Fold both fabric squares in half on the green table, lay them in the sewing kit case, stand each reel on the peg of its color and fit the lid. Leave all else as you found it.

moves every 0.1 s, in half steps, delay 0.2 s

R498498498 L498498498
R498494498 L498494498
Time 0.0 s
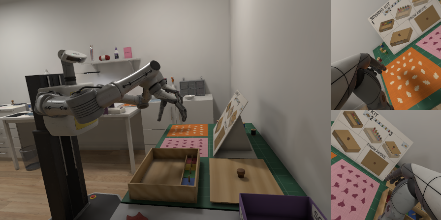C513 R502565485500600500598500478104t509490633i525612635m507613635r489613631e427531420 L506568598500600500402500522104t509510633i525388635m506387635r489387631e442570664

R498486498e502490502 L498484498e502488498
R498474498e502476502 L498472500e502474498
R496460501e502464502 L496460501e502464498
R496452501e502460502 L496452499e504458497
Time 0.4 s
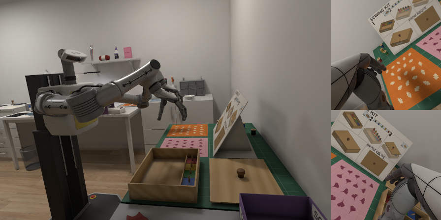C513 R503562485500600500598500478104t509490633i525612635m507613635r489613631e427528420 L506565598500600500402500522104t509510633i525388635m506387635r489387631e443567664

R498444498e502454502 L498444498e506452497
R498448498e502456502 L498448498e506454497
R498456498e502460502 L498456498e504460497
R498460498e502464502 L498458500e502462498
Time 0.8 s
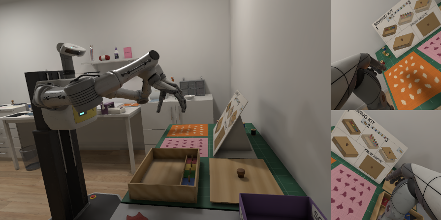C513 R502551485500600500598500479104t509490633i525612635m507613635r489613631e427518420 L506555598500600500402500522104t509510633i525388635m506387635r489387631e443557664

R498458498e502462502 L498456500e502460498
R496460499e502462502 L498460498e502462498
R496460499e502464502 L496460499e502462498
R498462498e502464502 L496460499e502462498
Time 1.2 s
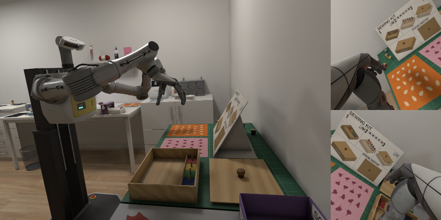C513 R502543485500600500598500478104t509490633i525612635m507613635r489613631e427509420 L506546598500600500402500522104t509510633i525388635m506387635r489387631e443548664

R498460500e502464502 L498458498e502462498
R498456500e502462502 L498456498e503460495
R498456498e502460502 L498456498e502460498
R496458499e502460502 L498456498e502460498
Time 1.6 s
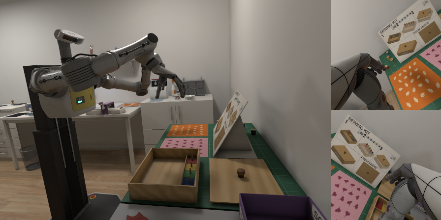C513 R503534485500600500598500478104t509490633i525612635m507613635r489613631e427501420 L506537598500600500402500522104t509510633i525388635m506387635r489387631e443540664

R496456499e502460502 L498456500e502460498
R498460498e502462502 L498460500e500462498
R498470498e502468500 L496470499e498468498
R498484498 L496482499e499484496
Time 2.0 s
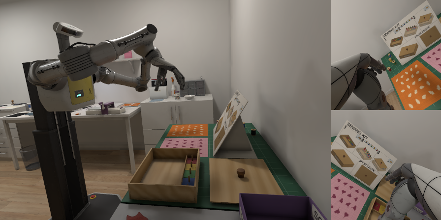C513 R502525485500600500598500478104t509490633i525612635m507613635r489613631e427492420 L506529598500600500402500521104t509510633i525388635m506387635r489387631e443531664

Le502494498
hold
R498496500
L498496498
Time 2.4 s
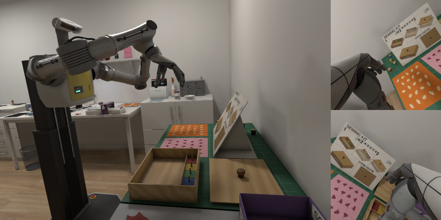C513 R503524484500600500598500478104t509490633i525612635m507613635r489613631e427490420 L506527598500600500402500522104t509510633i525388635m506387635r489387631e442529664

hold
B502496502
B506486506
B511475510
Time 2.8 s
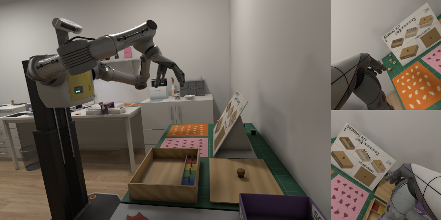C513 R503523485500600500598500479104t509490633i525612635m507613635r489613631e427489420 L506527598500600500402500521104t509510633i525388635m506387635r489387631e442529663

B512472511
B509479508
hold
hold
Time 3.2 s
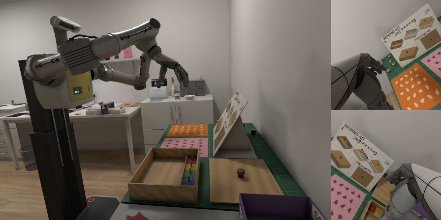C513 R507524476499600501598501481104t509490633i525612635m507613635r489613631e433490411 L507527589500600501402500519104t509510633i525388635m506387635r489387631e442529655

hold
hold
hold
hold
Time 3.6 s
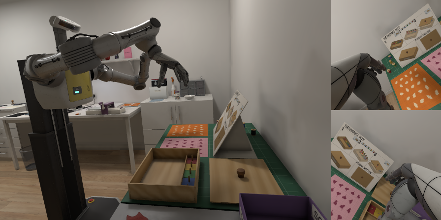C513 R506523480500600500598500482104t509490633i525612635m507613635r489613631e433489412 L506527593500600500402500518104t509510633i525388635m506387635r489387631e441529656

hold
hold
hold
hold
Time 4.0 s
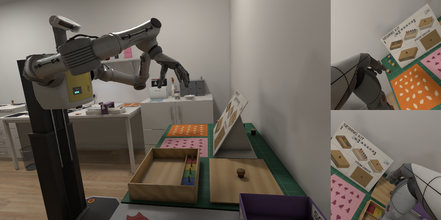C513 R507524478500600500598500481104t509490633i525612635m507613635r489613631e433489411 L506527591500600500402500519104t509510633i525388635m506387635r489387631e441529655

hold
Li499500500m500505500r500501500
Li496500500m499530495r499519501
Li494500500m499557473r499551488
